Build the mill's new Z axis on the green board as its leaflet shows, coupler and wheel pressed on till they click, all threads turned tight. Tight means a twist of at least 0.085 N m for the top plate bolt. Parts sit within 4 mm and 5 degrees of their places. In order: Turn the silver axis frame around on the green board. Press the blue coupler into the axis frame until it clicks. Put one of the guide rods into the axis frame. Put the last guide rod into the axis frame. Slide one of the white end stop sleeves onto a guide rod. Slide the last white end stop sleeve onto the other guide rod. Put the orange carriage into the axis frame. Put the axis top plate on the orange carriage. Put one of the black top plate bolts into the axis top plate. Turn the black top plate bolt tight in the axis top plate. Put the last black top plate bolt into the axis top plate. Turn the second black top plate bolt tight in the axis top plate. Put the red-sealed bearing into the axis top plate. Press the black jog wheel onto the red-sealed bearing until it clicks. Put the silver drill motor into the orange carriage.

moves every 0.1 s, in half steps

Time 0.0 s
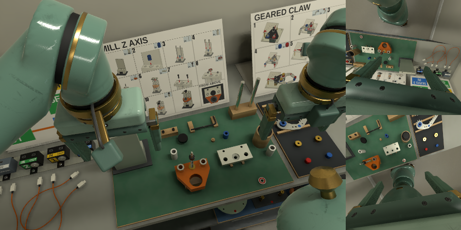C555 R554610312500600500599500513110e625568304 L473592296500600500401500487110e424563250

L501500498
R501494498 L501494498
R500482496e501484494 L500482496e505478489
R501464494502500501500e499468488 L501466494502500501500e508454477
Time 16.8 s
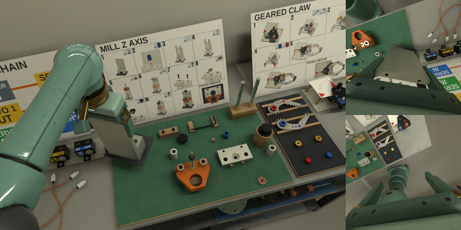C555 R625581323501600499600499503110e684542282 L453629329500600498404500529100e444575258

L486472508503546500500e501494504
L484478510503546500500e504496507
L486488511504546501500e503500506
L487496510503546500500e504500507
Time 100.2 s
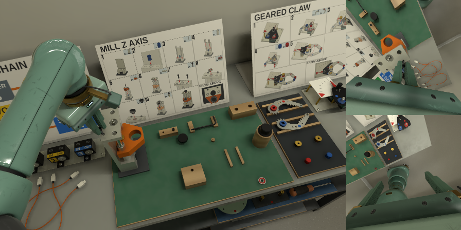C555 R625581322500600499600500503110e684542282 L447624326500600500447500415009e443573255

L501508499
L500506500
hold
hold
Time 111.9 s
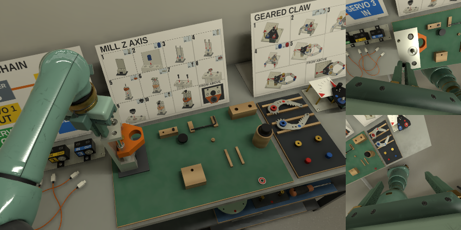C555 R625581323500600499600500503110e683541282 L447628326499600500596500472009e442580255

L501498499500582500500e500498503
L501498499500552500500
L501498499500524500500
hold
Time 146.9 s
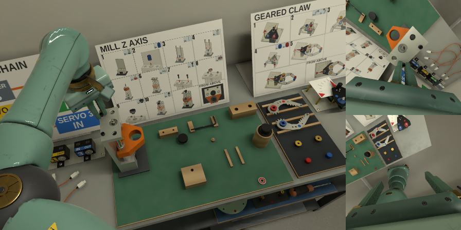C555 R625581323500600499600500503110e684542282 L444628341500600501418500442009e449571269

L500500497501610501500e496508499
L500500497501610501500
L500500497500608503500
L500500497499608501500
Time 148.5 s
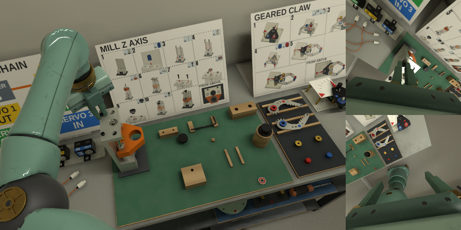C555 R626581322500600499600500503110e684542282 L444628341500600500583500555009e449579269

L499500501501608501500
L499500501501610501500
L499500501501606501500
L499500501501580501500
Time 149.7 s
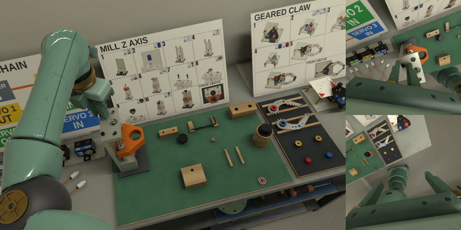C555 R625581323500600499600500503110e684542282 L444628341500600501594500466019e448581269

hold
L500498500500476500500
L500498500500434500500
L500498500500404500500
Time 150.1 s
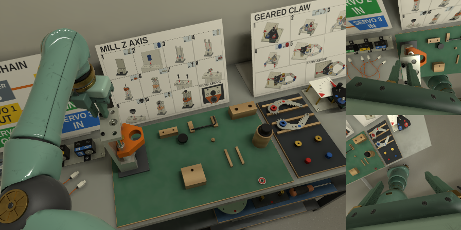C555 R625581322500600499600500503110e684542282 L444628341500600501600500496019e449581269

L500500497499394499500
L500500497499392499500
L500498500500392500500
L500498500500392500500
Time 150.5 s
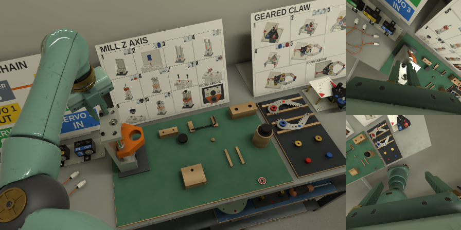C555 R625581322500600499600500503110e684542282 L444628341500600501580500560019e448580269

L501498499500392500500e500486500
L500500497499392499500
L500498500501392499500
L500498500500392500500
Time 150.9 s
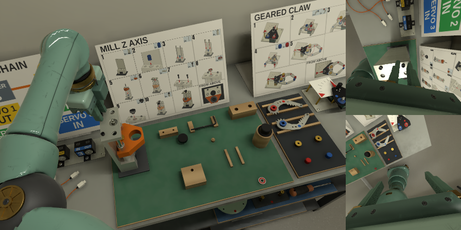C555 R625581322500600499600500503110e684542282 L444628341500600501504499600019e448578269

L501498499499392499500
L501500499500392497500e500486500
L500498500501394499500
L500498500500394500500
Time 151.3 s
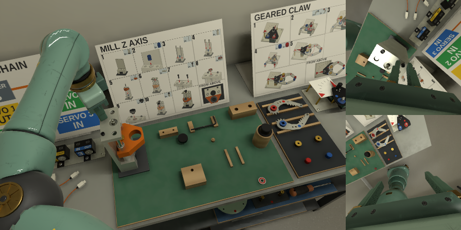C555 R625581322500600499600500503110e684542282 L444628341500600501433499574019e449575268

L501498499499392499500
L500500497499392499500
L499498499499392499500
Re499500501 L500498500501392499500e503484500
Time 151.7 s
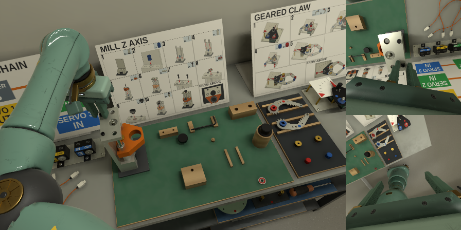C555 R625581322500600499600500503110e684542282 L444628341500600500400500505019e449574269

L500498500501392499500
L501498499500392500500
L501500499499392499500
L500500500500392497500
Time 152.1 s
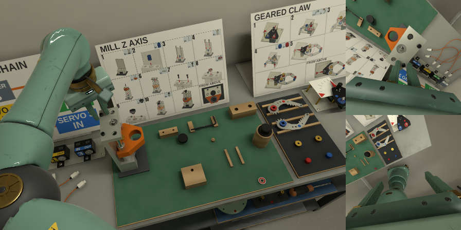C555 R625581322500600499600500503110e684542282 L444628341500600500426500433019e449571269

L499498499501392499500
L500498497500394500500
L501498499499392499500
L500498500500392497500
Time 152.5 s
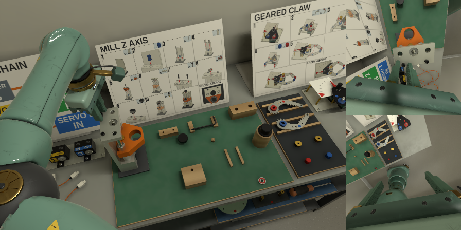C555 R625581322500600499600500503110e684542282 L444628341500600500485500401019e450569269

L500500500501392499500e497504500
L500498497500406500500
L500498497500434500500
L501496499500464500500
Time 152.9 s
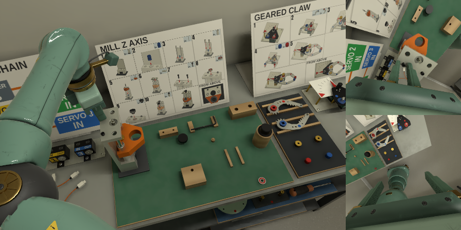C555 R625581322500600499600500503110e684542282 L444628341500600501551501414019e450569269

L500498500500486500500
L500498500500496500500
hold
L501498499500500500481
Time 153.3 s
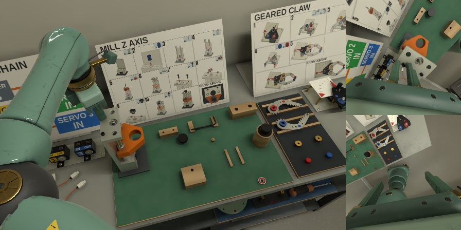C555 R625581322500600499600500503110e684542282 L444628341500600501554500416016e450569269

hold
hold
hold
L500500500500524500500
L500500500501568501500
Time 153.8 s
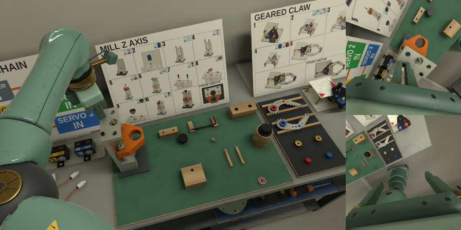C555 R625581322500600499600500503110e684542282 L444628341500600500549500413009e450569269

L500500500501600501500
L500500500500610500500
L500500500500610500500
L499500499501610501500
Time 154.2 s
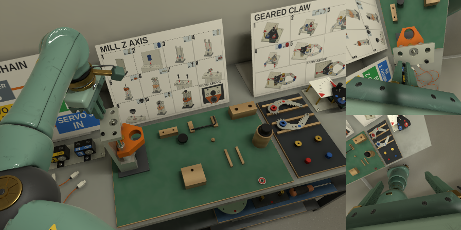C555 R625581322500600499600500503110e684542282 L444628341500600501475501403009e449572269

L500500497501610501500e496506499
L500500497500612503500
L501500499499610501500
L501500499499610501500
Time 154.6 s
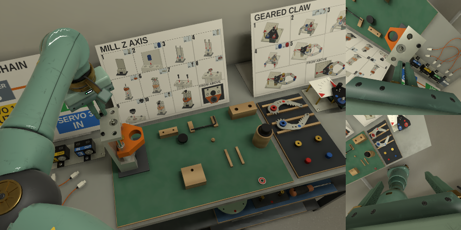C555 R625581323500600499600500503110e684542282 L444628341500600501413500450009e449574268

L500500497500612500500
L500500497501610501500
L500500497500610503500
L499500499500610503500e500506500
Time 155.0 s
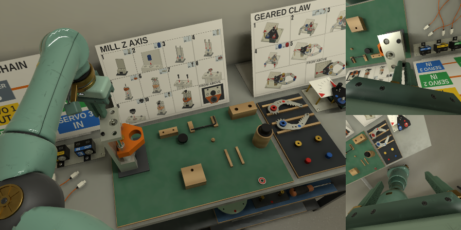C555 R625581323500600499600500503110e684542282 L444628341500600501404500528009e448577268

L499500499499610501500
L499500499500612503500
L499500499501612501500
L499500499501610501500
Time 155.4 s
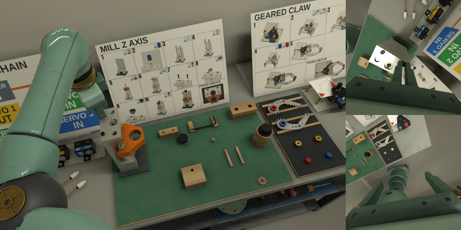C555 R625581322500600499600500503110e684542282 L444628341500600501454499589009e448579269

L499500499501610501500e500504503
L499500499501610501500
L499500499501612501500
L499500499500610503500
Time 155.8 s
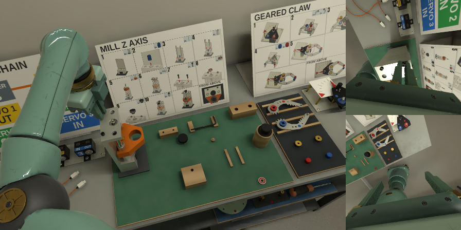C555 R625581322500600499600500503110e684542282 L444628341500600501532499595009e449580269

L499500499501610501500
L499500499501610501500
L499500499501612501500
L499500499501612501500e499502499
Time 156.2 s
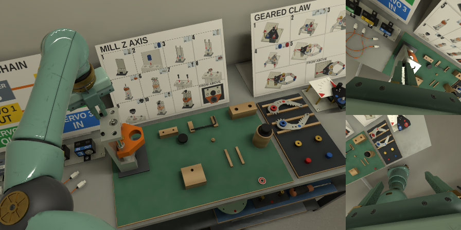C555 R626581322500600499600500503110e684542282 L444628341500600501590500543008e449583269

L499500499501610501500
L500500500501610501500
L500500500501594501500
L500500500501568501500
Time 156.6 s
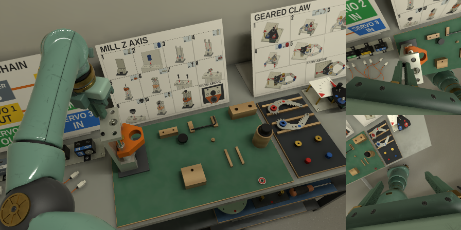C555 R625581322500600499600500503110e684542282 L444628341500600501595500468008e449584269

L500500500500538500500
L500500500500516500500
hold
hold
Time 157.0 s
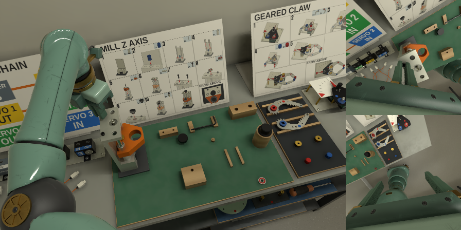C555 R625581322500600499600500503110e684542282 L444628341500600501588500452008e449584269

L500500500500500500510
hold
hold
hold
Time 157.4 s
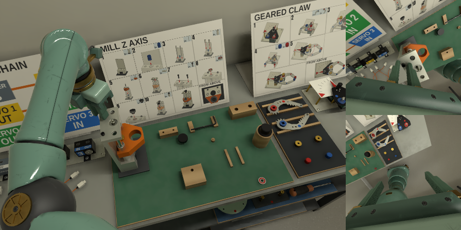C555 R625581323500600499600500503110e684542282 L444628341500600501588500452018e449584270

L500498497500492500500
L500498497500454500500
L501498499500416500500
L500498500500396500500
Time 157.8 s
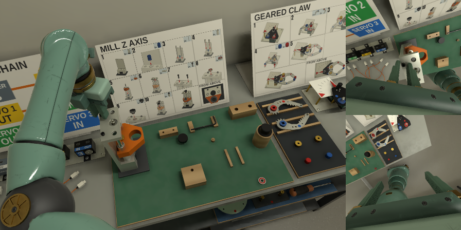C555 R625581322500600499600500503110e684542282 L444628341500600501596500472018e449584269

L500498500499390499500
L499498499499390499500
L501498499500390500500
L501500499500390500500e499486496
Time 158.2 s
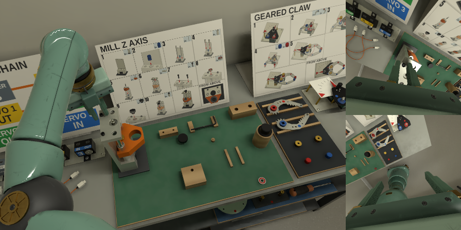C555 R625581322500600499600500503110e684542282 L444628341500600501582500557018e448582269

L500498500500390500500
L499498499499390499500
L501500499499388499500
L500500500500390500500
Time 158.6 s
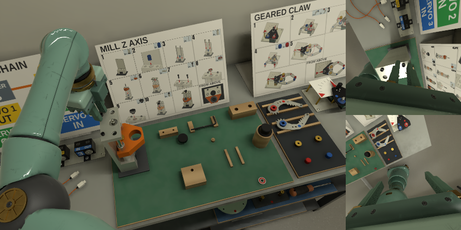C555 R625581322500600499600500503110e684542282 L444628341500600500516500599018e449580269

L500498500500390500500
L499498499501390499500
L500498497500390497500e499488496
L501498499499390499500
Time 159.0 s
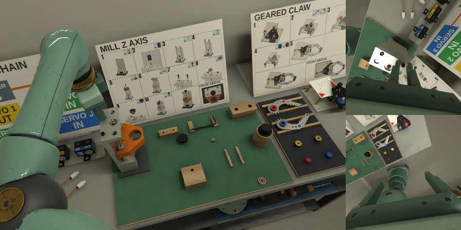C555 R625581322500600499600500503110e684542282 L444628341500600501440499580018e448578268

L500498500499390499500
L500498500500390500500
L500498497500390500500
L500500497499390499500e501484499
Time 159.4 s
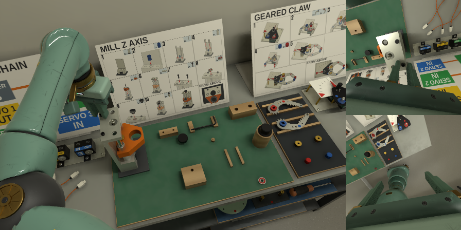C555 R625581322500600499600500503110e684542282 L444628341499600501401499513018e449576269

L500500500500392497500
L501498501501390499500
L501498499500390500500
L500498497500390500500
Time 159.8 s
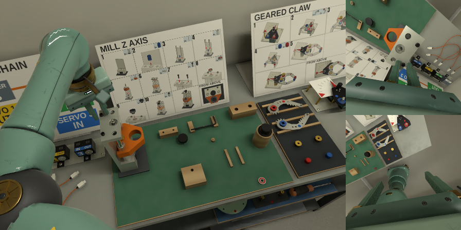C555 R625581322500600499600500503110e684542282 L444628341500600501421500438018e449574268

L500498500500390497500
L500498500500390497500
Re501500499 L500498500500392500500e503484500
L501498499500390500500
